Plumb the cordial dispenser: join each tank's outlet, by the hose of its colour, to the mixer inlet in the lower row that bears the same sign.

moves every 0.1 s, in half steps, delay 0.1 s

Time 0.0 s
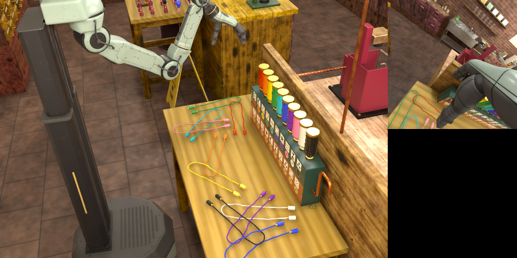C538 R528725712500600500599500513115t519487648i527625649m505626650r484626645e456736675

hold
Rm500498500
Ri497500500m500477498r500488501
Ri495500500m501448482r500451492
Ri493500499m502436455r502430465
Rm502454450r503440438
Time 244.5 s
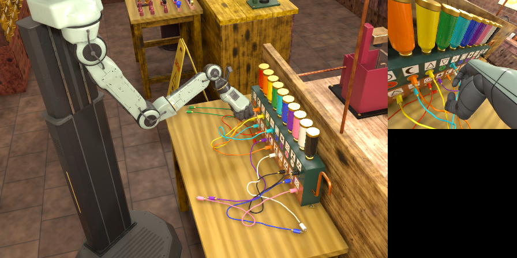C538 R538786642509597521575507435008t522537628i524575631m508552590r486548580e434755608

R488500552491464505500
R490502552490466503500
R494502554490466503500
R496502555490466503500
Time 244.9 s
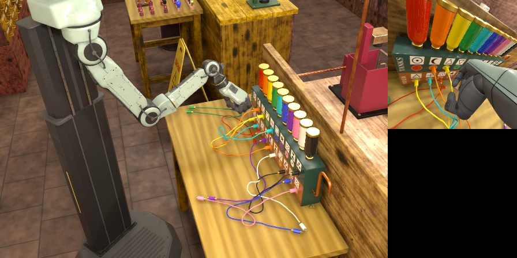C538 R535786653501599515590506457008t522537628i524575631m508552590r486548580e435754611

R496504555489466501500
R497508552489464501500
R498508554490464499500
R500510553490466499500
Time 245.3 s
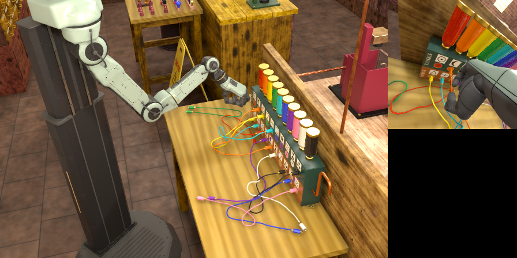C538 R534787665496600505598505482008t522537628i524575631m508552590r486548580e437751616

R503512554490466499500
R506516552492466498500
R507522549491466496500
R509526548491466496500
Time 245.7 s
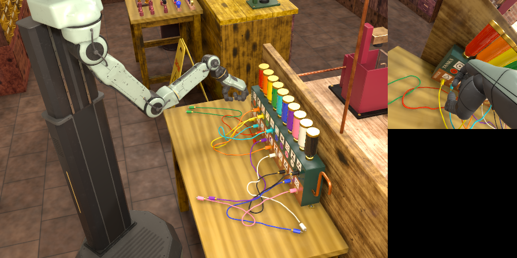C538 R534790676497600496600503509008t522537628i524575631m508552590r486548580e439749621

R510528543491466496500
R511528535492466493500
R508528527492466493500
R504524516494472494500
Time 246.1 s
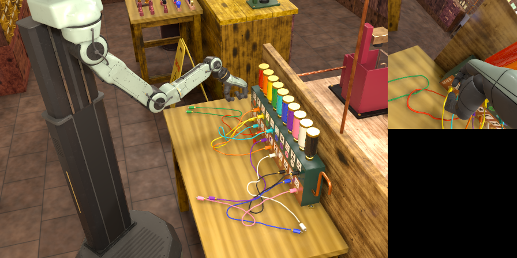C538 R537796685502599488594502534008t522537628i524575631m508552590r486548580e442746624

R501518506497480495500
R500512500499488498500
hold
hold
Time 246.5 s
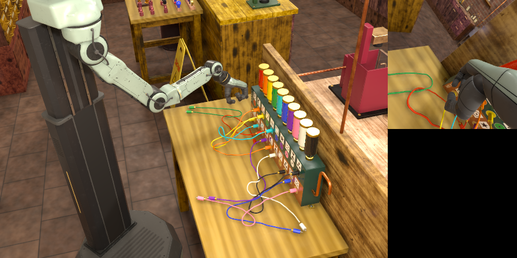C538 R538800688508599485587501549008t522537628i524575631m508552590r486548580e442746624

hold
R499504498
R499516498e497516499
R500534500e497534499
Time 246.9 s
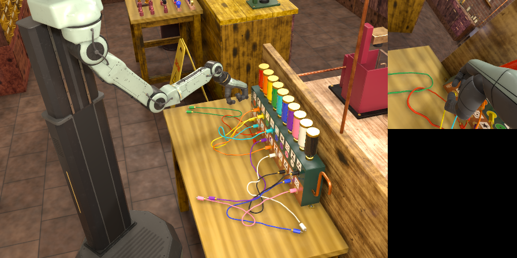C538 R538801688508599485587501549008t522537628i524575631m508552590r486548580e442746624

R500546500e498544501
R500550500e498544501
R500548500e498542501
R500542500e500542500
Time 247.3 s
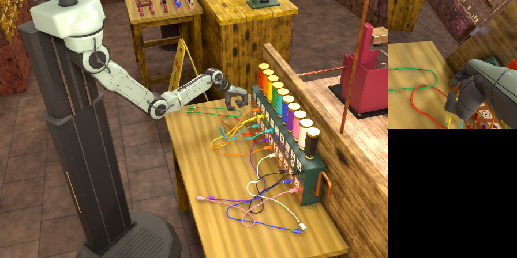C538 R538812688508599485587501549008t522537628i524575631m508552590r486548580e442754624

R500540500e500542500
R500536500e497542499
R500522500e497536499
hold
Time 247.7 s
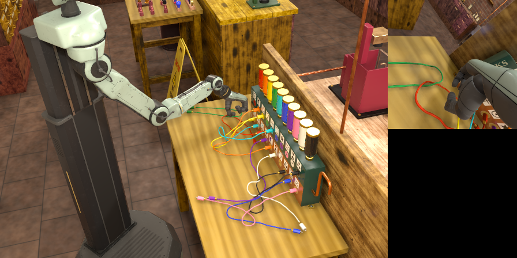C538 R538820688508599485587501549008t522537628i524575631m508552590r486548580e442764624

hold
hold
hold
R500502500
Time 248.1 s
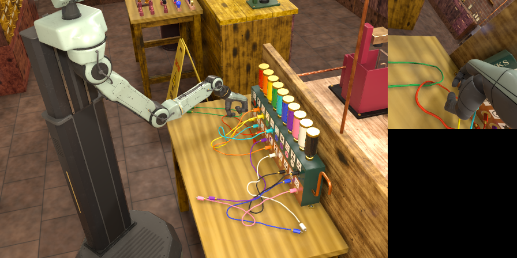C538 R538820688508599485587501549008t522537628i524575631m508552590r486548580e442766624

R504510503499500498500
R518528511
R522544515
R515546510
